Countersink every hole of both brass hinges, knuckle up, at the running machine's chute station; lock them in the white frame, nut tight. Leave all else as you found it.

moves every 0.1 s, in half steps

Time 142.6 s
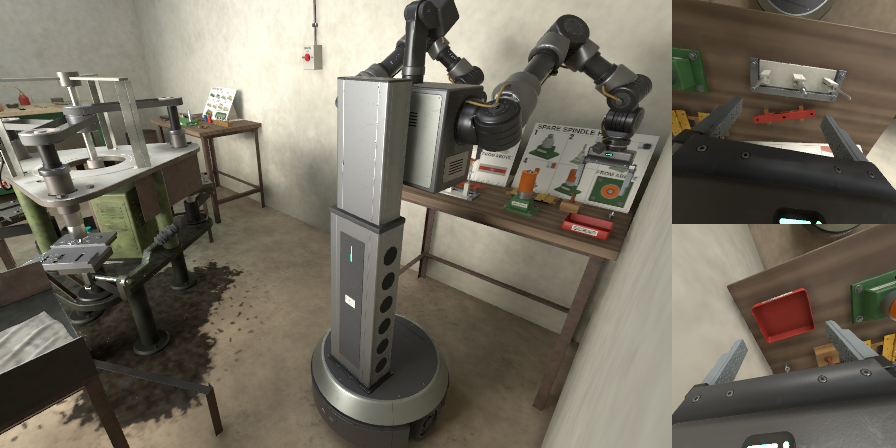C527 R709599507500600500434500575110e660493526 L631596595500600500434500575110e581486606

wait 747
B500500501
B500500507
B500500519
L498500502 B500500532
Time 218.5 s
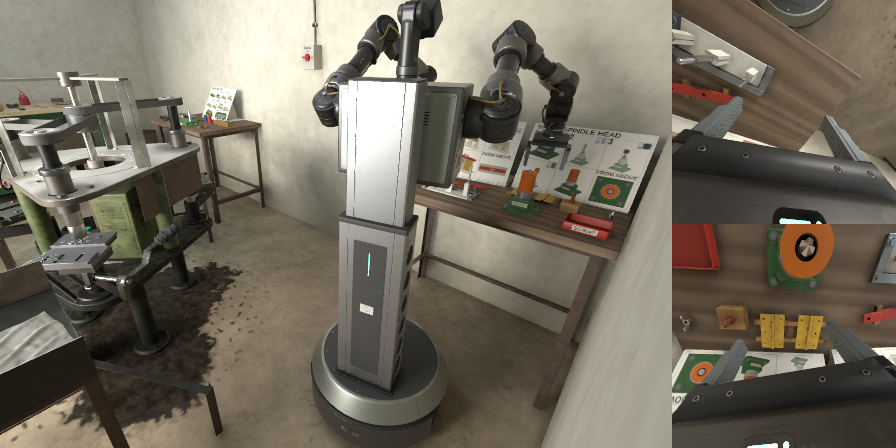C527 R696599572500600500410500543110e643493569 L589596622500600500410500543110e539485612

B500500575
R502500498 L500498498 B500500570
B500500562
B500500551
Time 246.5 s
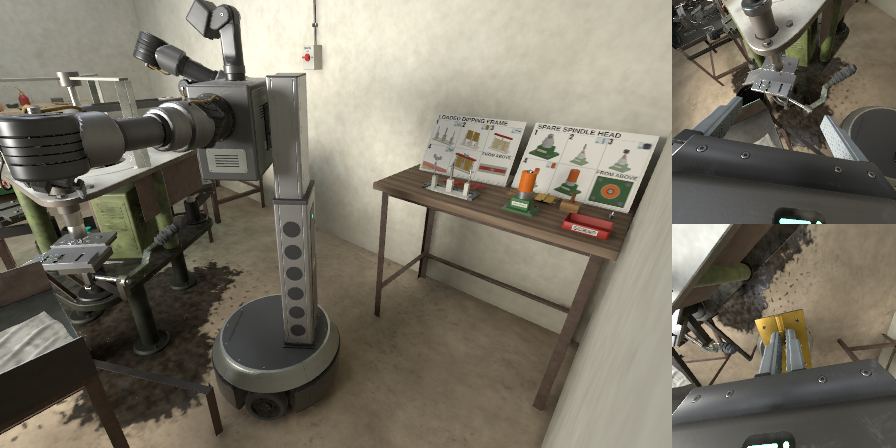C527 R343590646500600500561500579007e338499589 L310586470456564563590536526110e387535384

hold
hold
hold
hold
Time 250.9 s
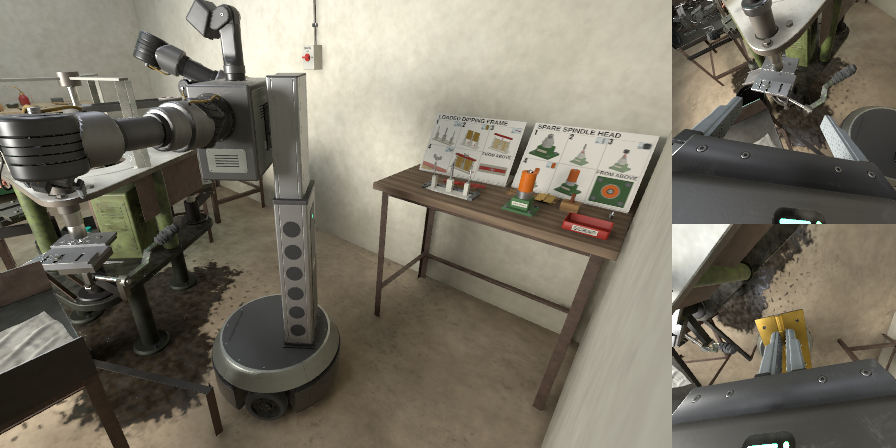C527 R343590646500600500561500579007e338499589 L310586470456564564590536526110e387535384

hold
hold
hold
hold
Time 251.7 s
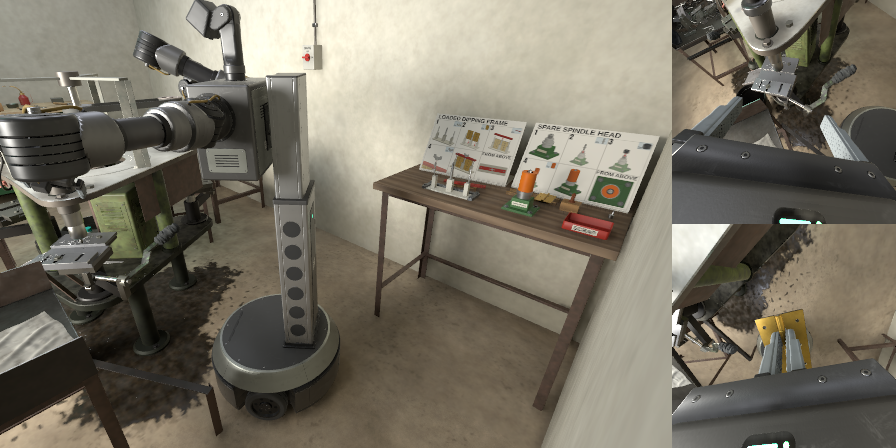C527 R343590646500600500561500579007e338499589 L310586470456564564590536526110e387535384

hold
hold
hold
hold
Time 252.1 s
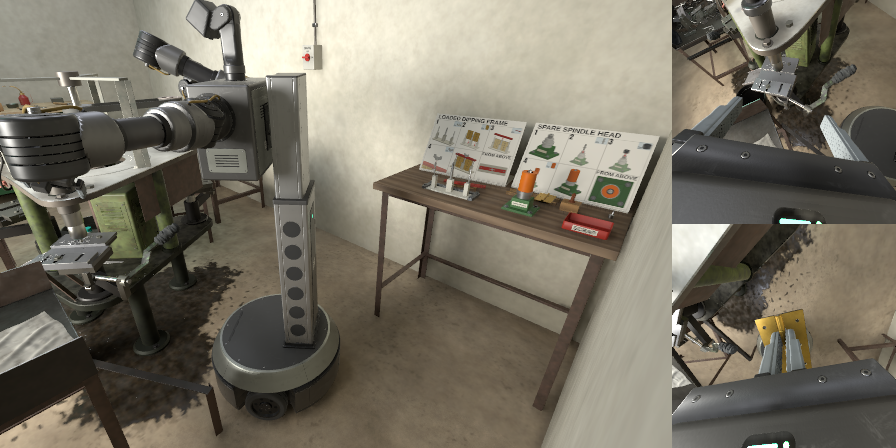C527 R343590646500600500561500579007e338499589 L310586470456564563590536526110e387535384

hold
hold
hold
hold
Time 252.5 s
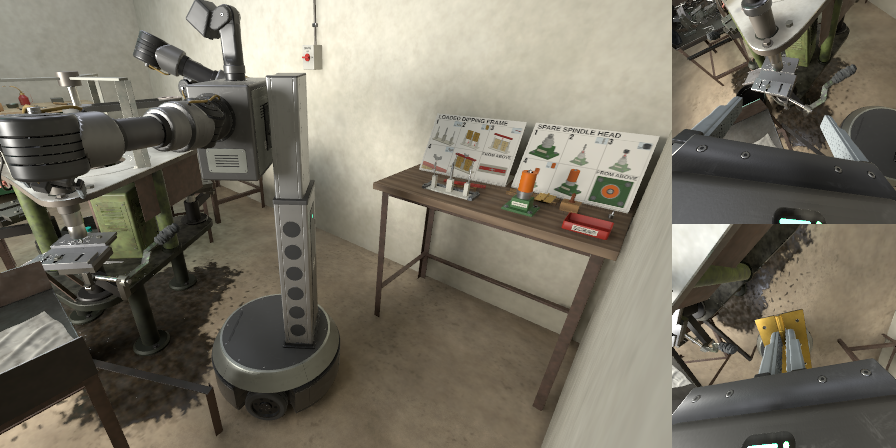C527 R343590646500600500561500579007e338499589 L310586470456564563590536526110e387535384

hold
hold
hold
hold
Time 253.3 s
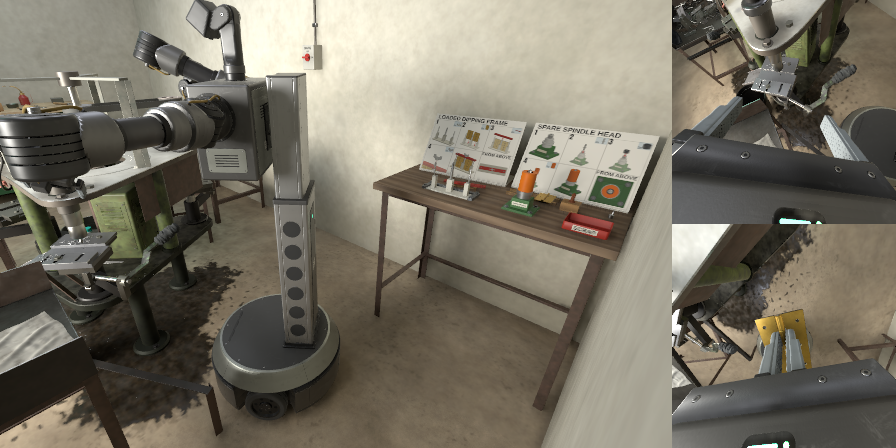C527 R343590646500600500561500579007e338499589 L310586470456564564590536526110e387535384

hold
hold
hold
hold
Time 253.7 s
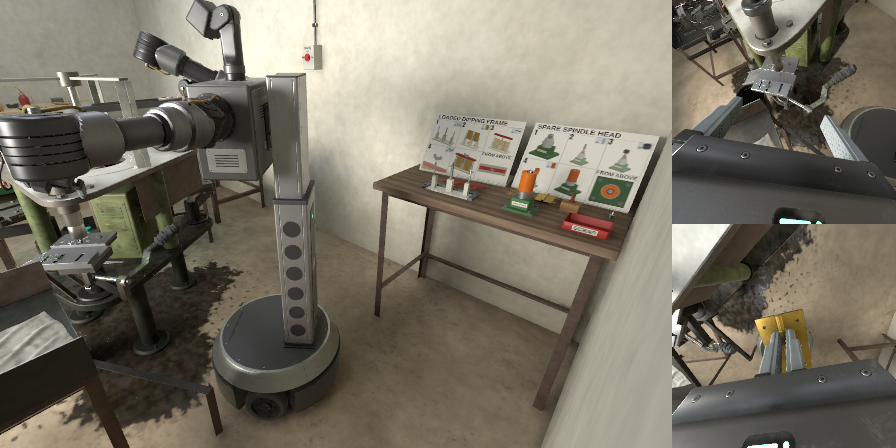C527 R343590646500600500561500579007e338499589 L310586470456564563590536526110e387535384

hold
hold
hold
hold
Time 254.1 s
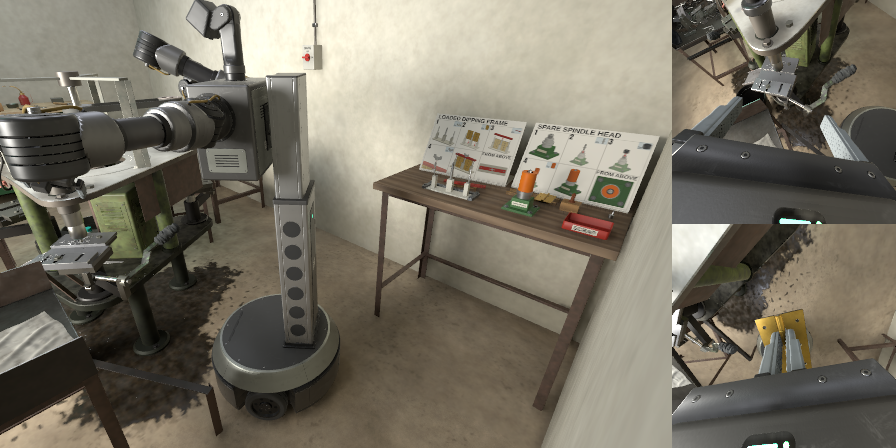C527 R343590646500600500561500579007e338499589 L310586470456564564590536526110e387535384

hold
hold
hold
hold
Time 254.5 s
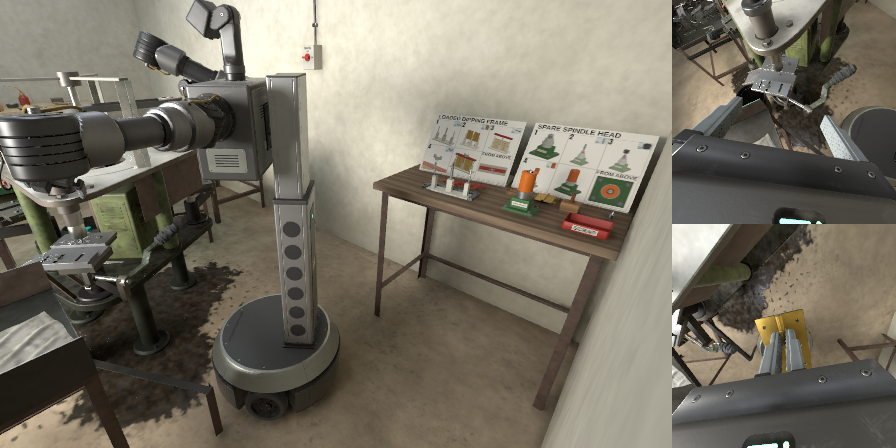C527 R343590646500600500561500579007e338499589 L310586470456564563590536526110e387535384

hold
hold
hold
hold
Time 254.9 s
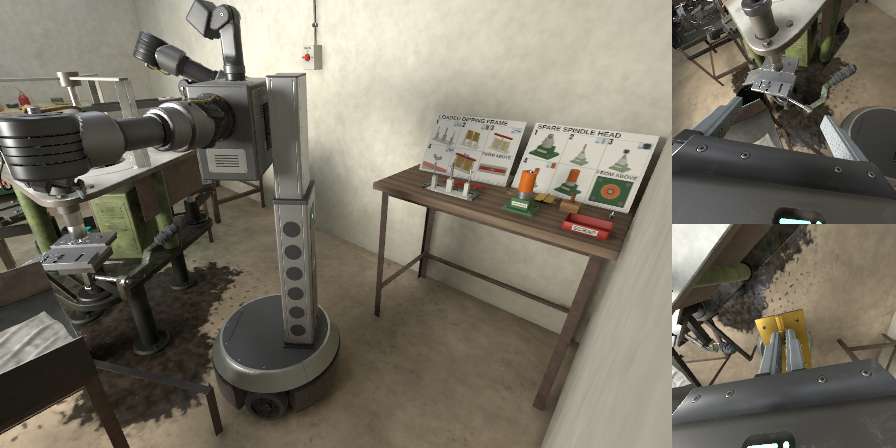C527 R343590646500600500561500579007e338499589 L310586470456564563590536526110e387535384

hold
hold
hold
hold
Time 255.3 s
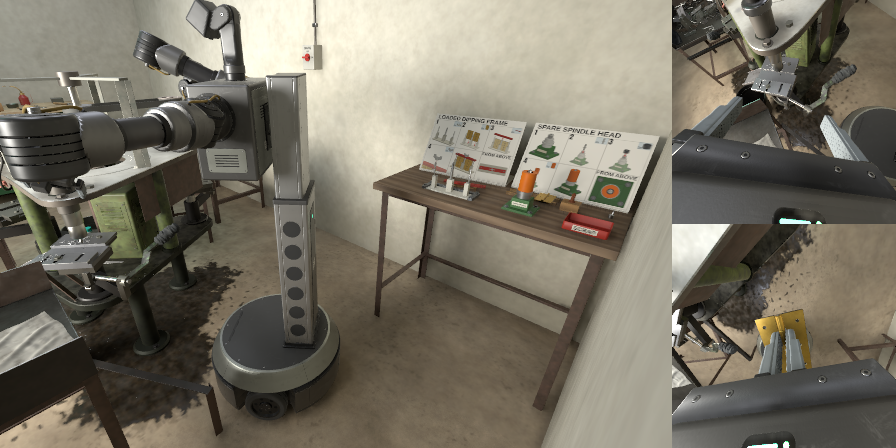C527 R343590646500600500561500579007e338499589 L310586470456564563590536526110e387535384

hold
hold
hold
hold
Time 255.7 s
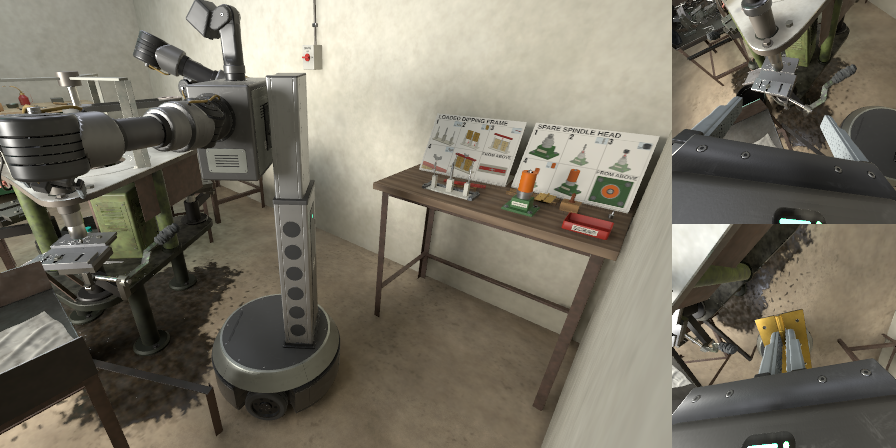C527 R343590646500600500561500579007e338499589 L310586470456564564590536526110e387535384

hold
hold
hold
hold
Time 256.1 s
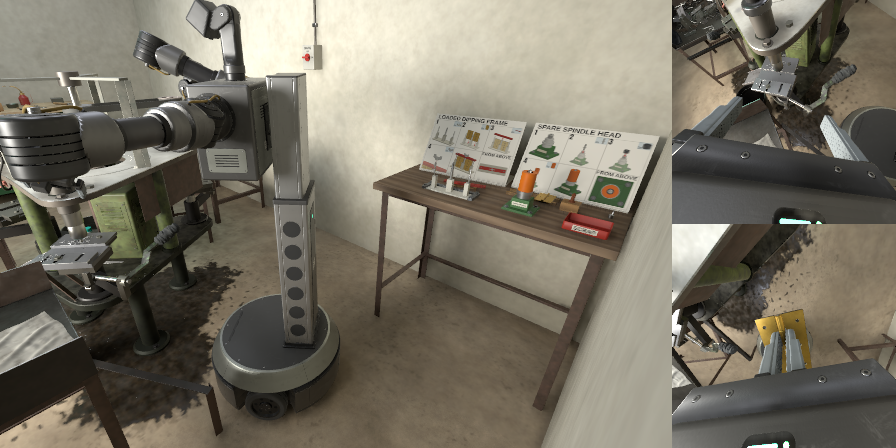C527 R343590646500600500561500579007e338499589 L310586470456564563590536526110e387535384

hold
hold
hold
hold
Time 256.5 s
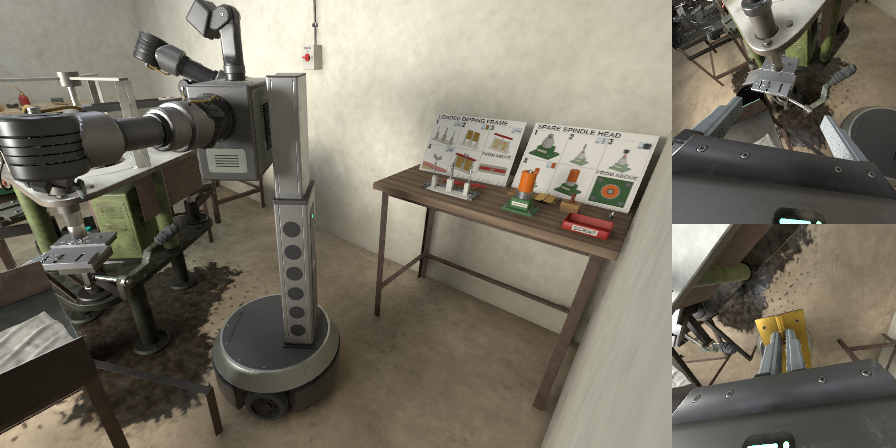C527 R343590646500600500561500579007e338499589 L310586470456564563590536526110e387535384

hold
hold
hold
hold
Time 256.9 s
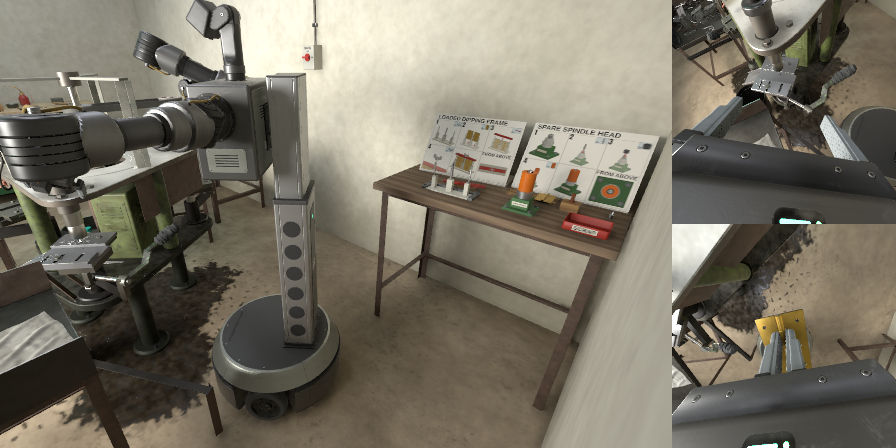C527 R343590646500600500561500579007e338499589 L310586470456564563590536526110e387535384

hold
hold
hold
hold
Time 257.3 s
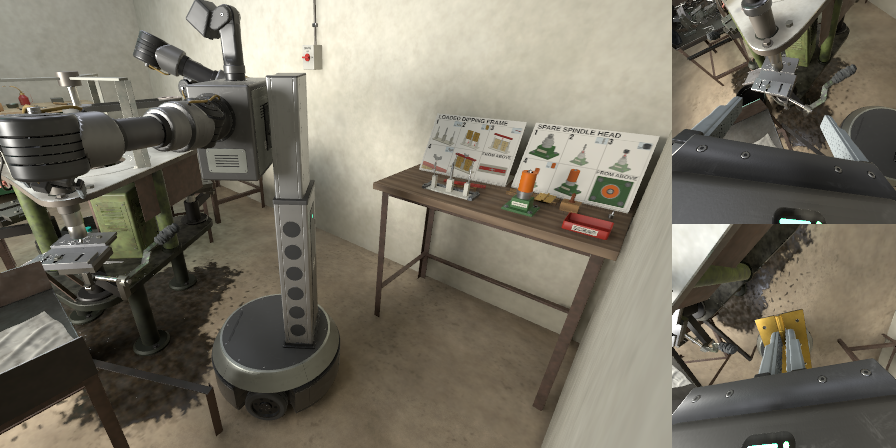C527 R343590646500600500561500579007e338499589 L310586470456564563590536526110e387535384

hold
hold
hold
hold
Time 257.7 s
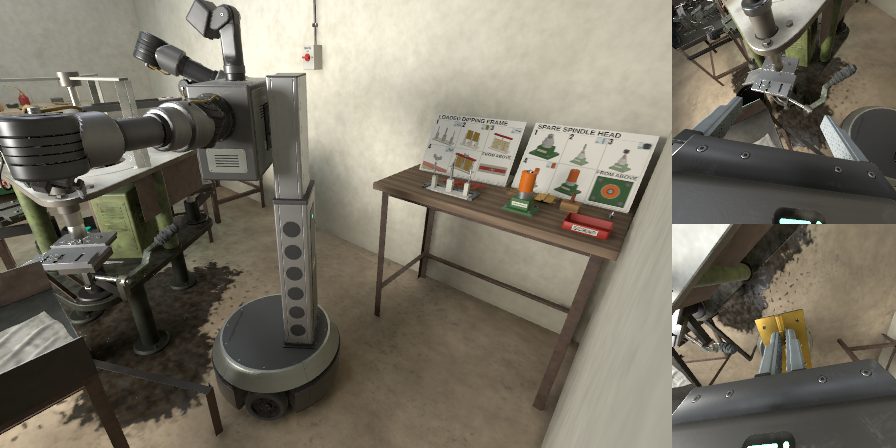C527 R343590646500600500561500579007e338499589 L310586470456564563590536526110e387535384

hold
hold
hold
hold
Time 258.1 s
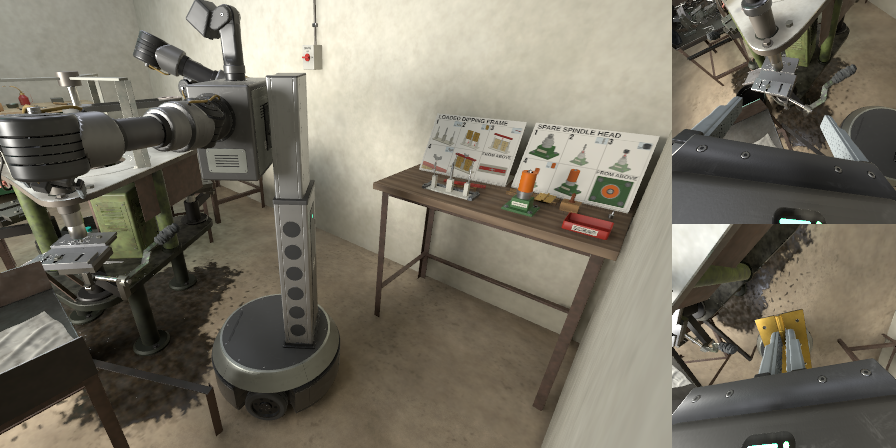C527 R343590646500600500561500579007e338499589 L310586470456564563590536526110e387535384

hold
hold
hold
hold
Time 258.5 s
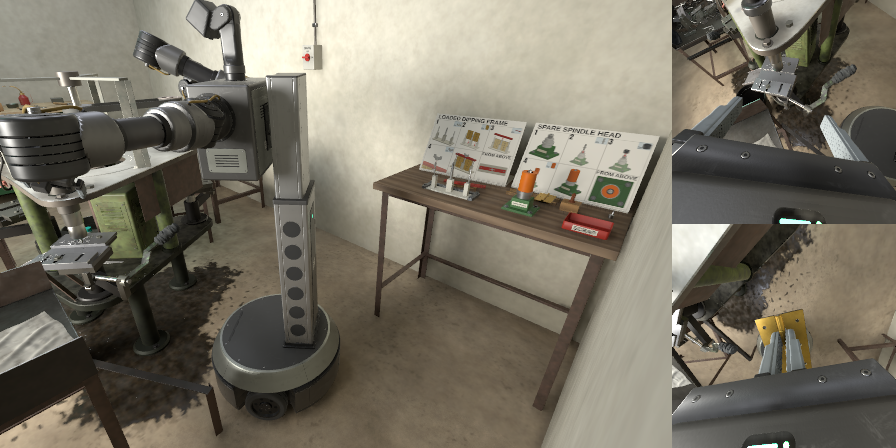C527 R343590646500600500561500579007e338499589 L310586470456564563590536526110e387535384

hold
hold
hold
hold
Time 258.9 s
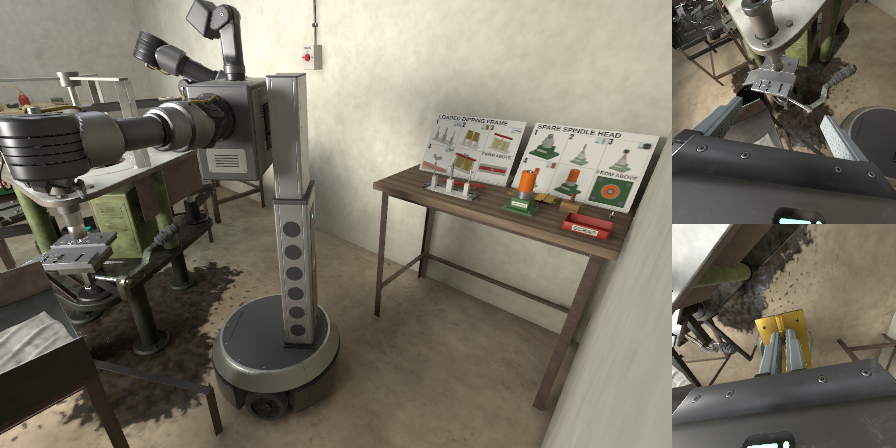C527 R343590646500600500561500579007e338499589 L310586470456564564590536526110e387535384

hold
hold
hold
R515486511504508496500
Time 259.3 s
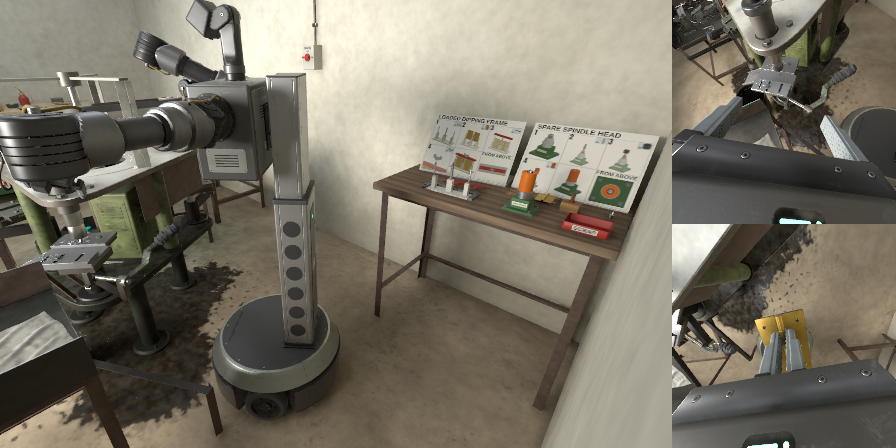C527 R343590646500600500561500579007e338499589 L310586470456564563590536526110e387535384

R533470525509518489500
R556446543514530479500
R575430553519538472500
R588414562523546468500
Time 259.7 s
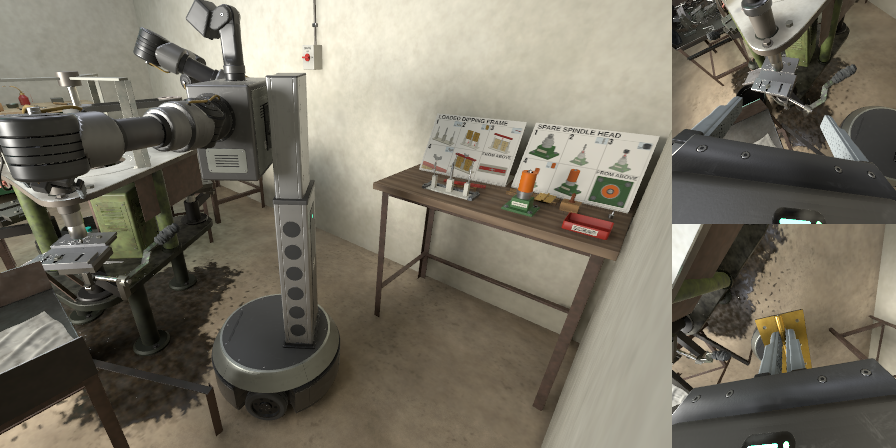C527 R351583652510599506571488569007e339497588 L310586470456564564590536526110e387535384

R594406559527550465500
R597394547529556463500
R593388527531558465500e510490481
R592380511533560467500e512490477
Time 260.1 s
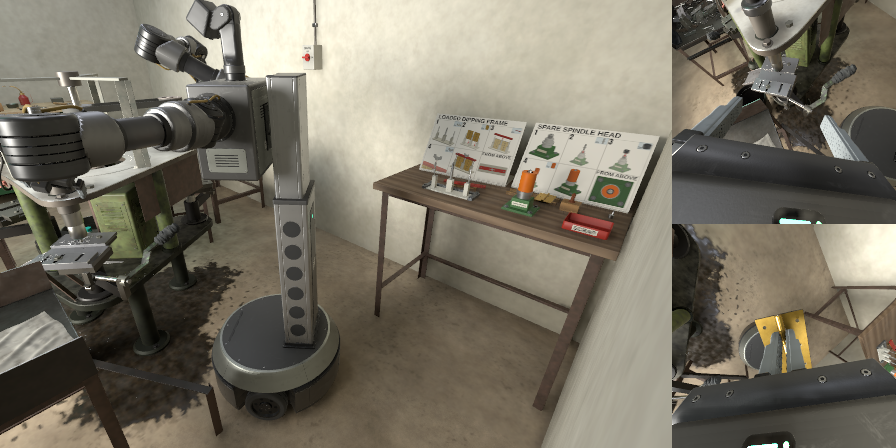C527 R371561663539591516585458531007e341494586 L310586470456564563590536526110e387535384

R588378498533562469500e506500477
R582376480533564471500e494520480
R575374465536566472500e482538484
R565376445538568472500e471556491
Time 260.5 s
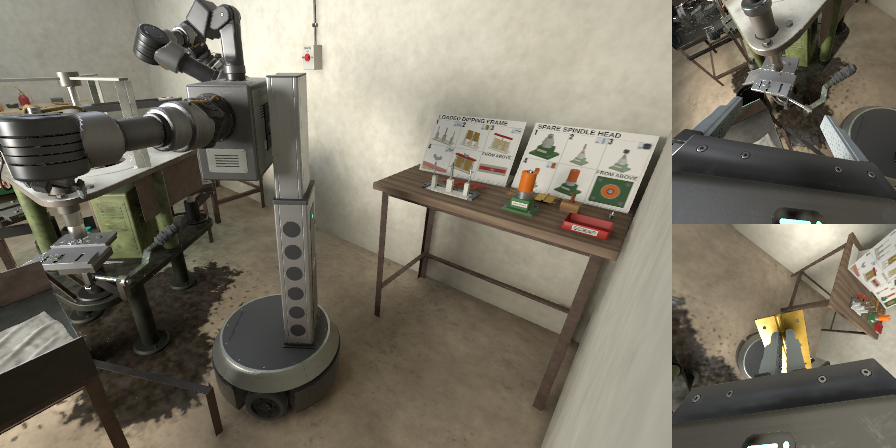C527 R388537660561578513579441483007e341496582 L310586470456564563590536526110e387535384

R556382432538568474500e463568508
R552392431537568470500e459574528
R551404441533568469500e455576555
R549424463528568461500e451596593
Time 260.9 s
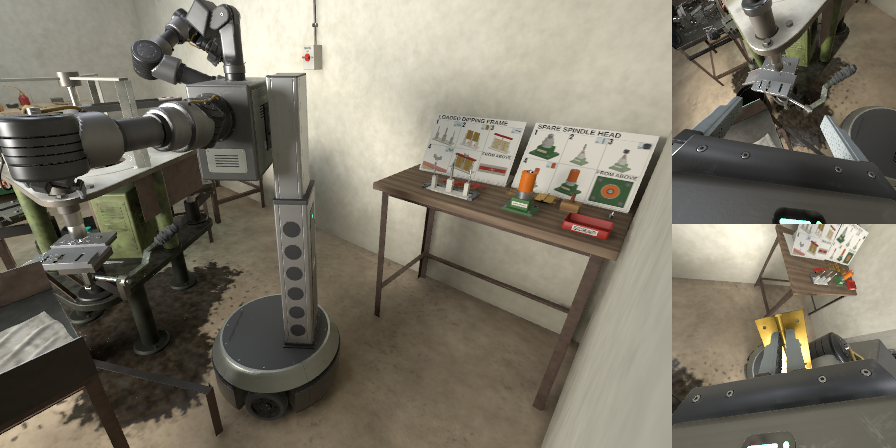C527 R399515647577563500549440437007e334509586 L310586470456564564590536526110e387535384

R544442482524566457500e451620639
R539454492522566454500
R534458495522566454500
R525462490523564452500
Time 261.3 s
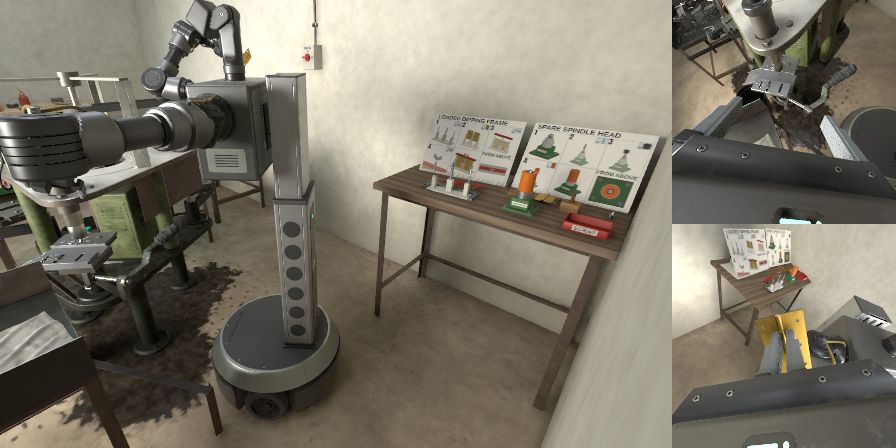C527 R407505644586542471499445416007e327532616 L310586470456564563590536526110e387535384

R514464483525562451500
R491472473531558451500
R471478467535554450500
R454482462537552448500
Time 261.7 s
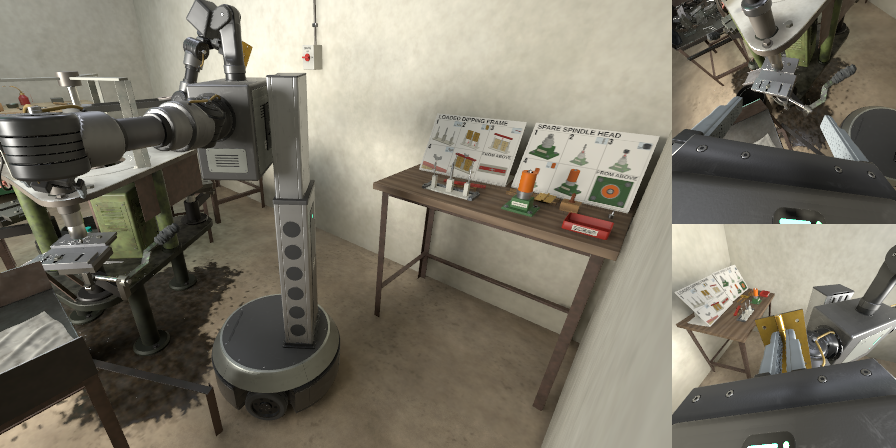C527 R406499640580524445451472417007e338554649 L310586470456564564590536526110e387535384

R450484463539550446500
R449492467539548446500
R451502471539544446500
R448518479541540444500
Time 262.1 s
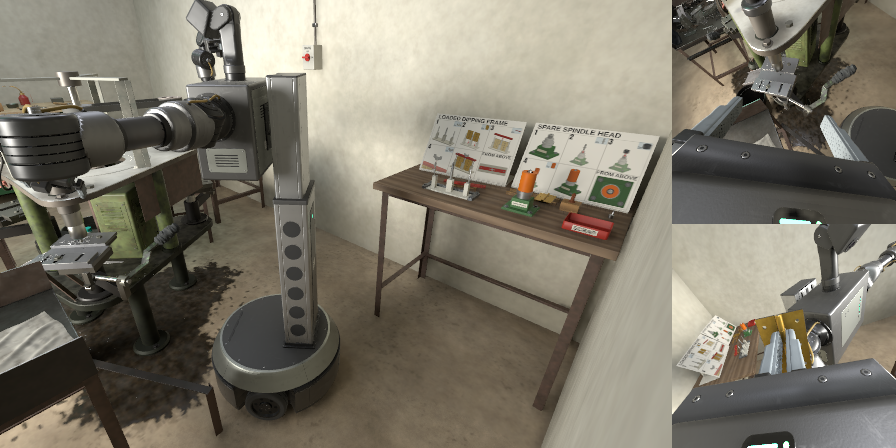C527 R396498633566515426425516436007e362565675 L310586470456564564590536526110e387535384

R444534485542536440500
R443546493542532438500
R445550497542528438500
R445552495542528438500
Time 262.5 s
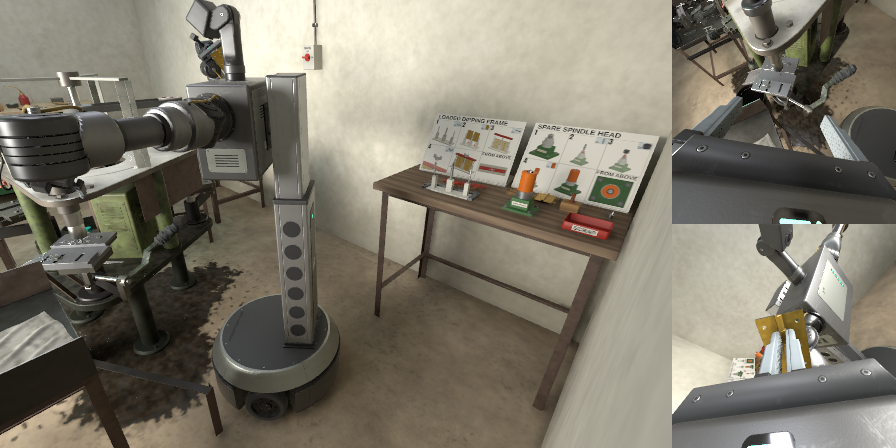C527 R385506631554513417430562464007e388567690 L310586470456564564590536526110e387535384

R445550487542526438500
R443546467538526438500
R443540451532524441500
R442538439529524445500e533424509
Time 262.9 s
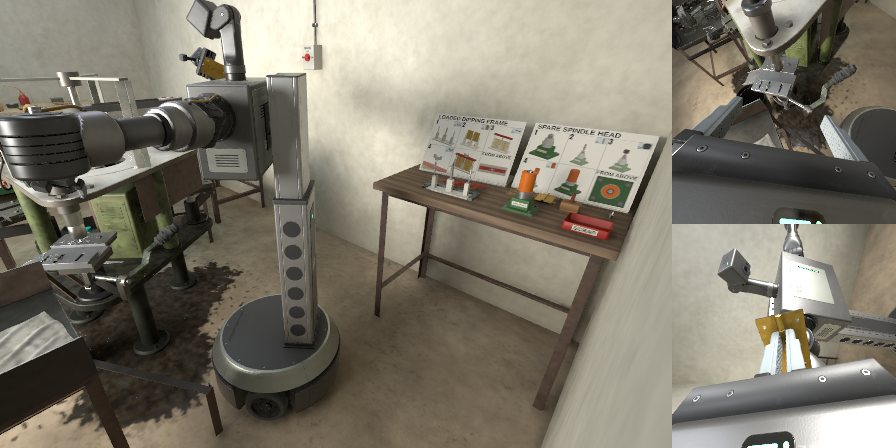C527 R374515625547514413461592494007e408549698 L310586470456564563590536526110e387535384

R441540433527526445500e488470499
R441546427529526447500e457494496
R440560421537528446500
R442572417547530445500
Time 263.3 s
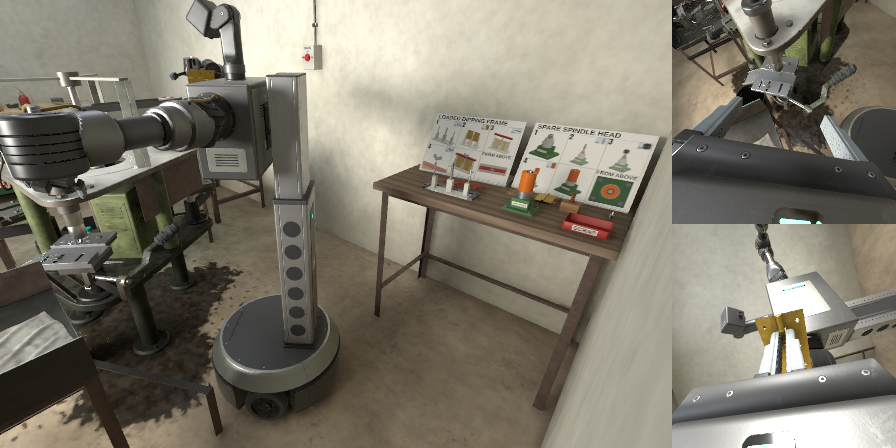C527 R362525612537516409499599517007e402546697 L310586470456564563590536526110e387535384

R446582415553532447500
R450590420557534450500
R454596438560536460500
R460598456563536466500
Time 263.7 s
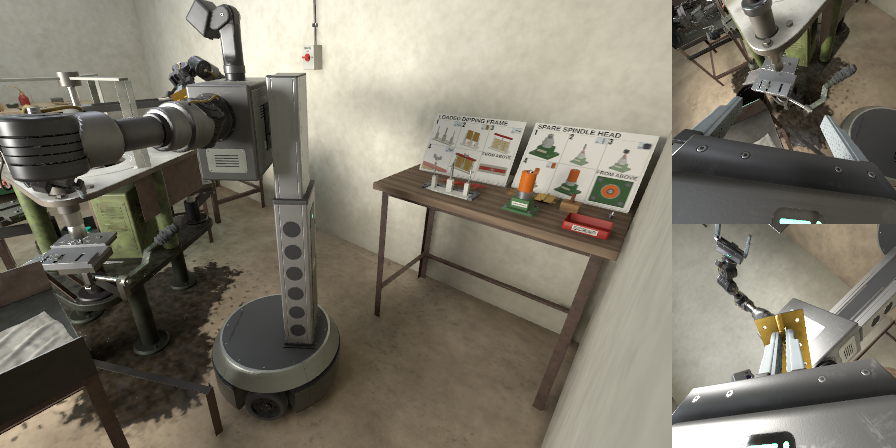C527 R352543597526540412538580547007e386544693 L310586470456564563590536526110e387535384

R465594471562534474500e427468469
R472586481558532480500e434464466
R479564488545524488500e447472471
R487544491531516491500e459480474
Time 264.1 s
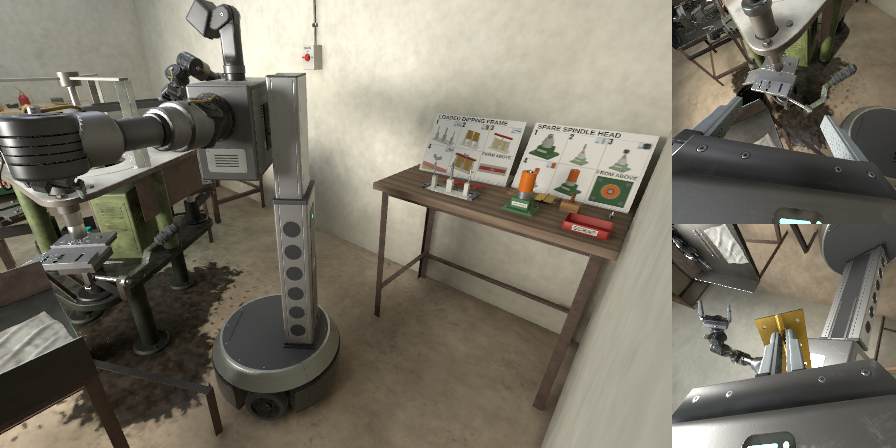C527 R347559593518565426558553561007e374539687 L310586470456564563590536526110e387535384

R494522497516508494500
hold
R500498500
hold
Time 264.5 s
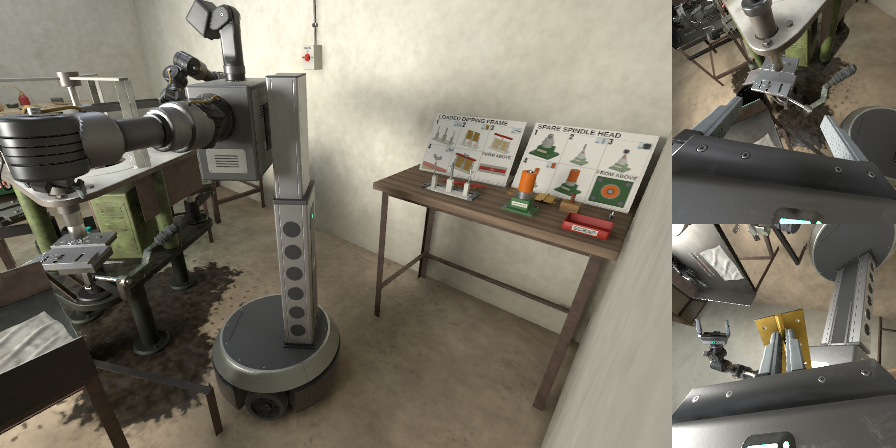C527 R345563592516572432563545563007e371538685 L310586470456564563590536526110e387535384

hold
hold
hold
hold
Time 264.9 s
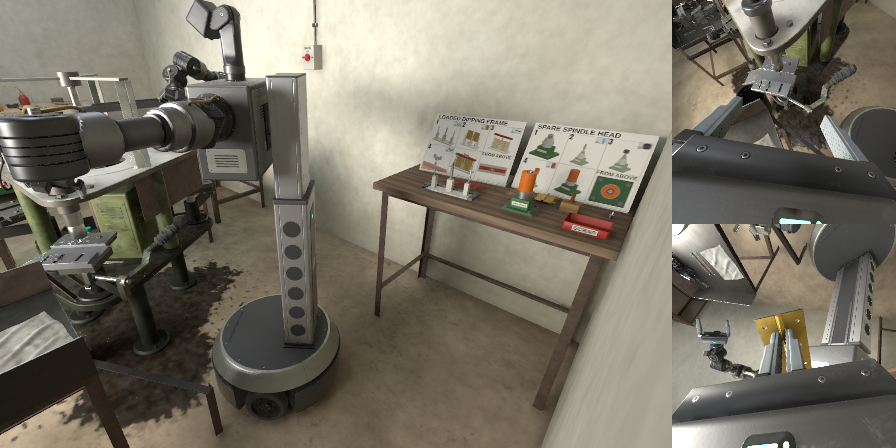C527 R345563592516572432563545563007e371538685 L310586470456564564590536526110e387535384

hold
hold
hold
hold
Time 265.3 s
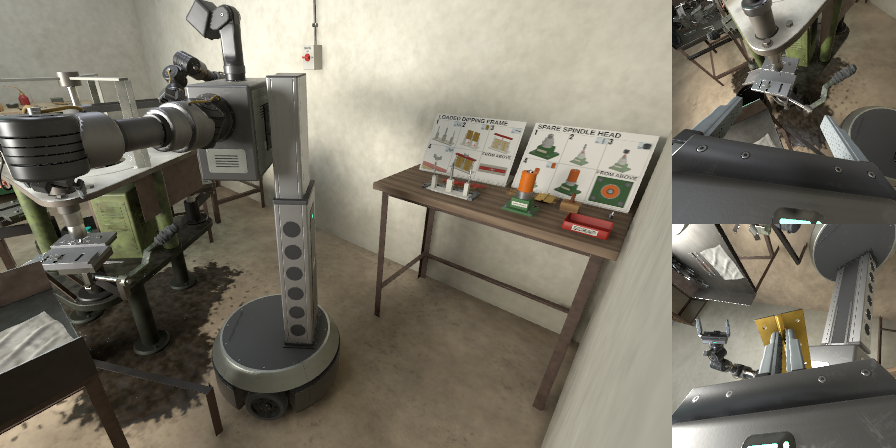C527 R345563592516572432563545563007e371538685 L310586470456564563590536526110e387535384

hold
hold
hold
hold
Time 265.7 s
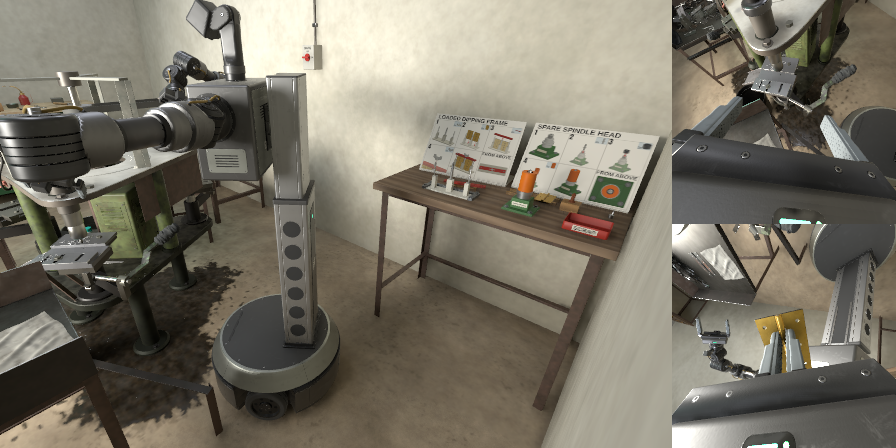C527 R345563592516572432563545563007e371538685 L310586470456564563590536526110e387535384

R495516492506504499500 L506508516500500498468
R490534483512510499500e481494488 L509518533499500494500
R481560472518516498500e468494481 L515534555499502492500
R474576464522522498500e457496466 L519544571501502488500
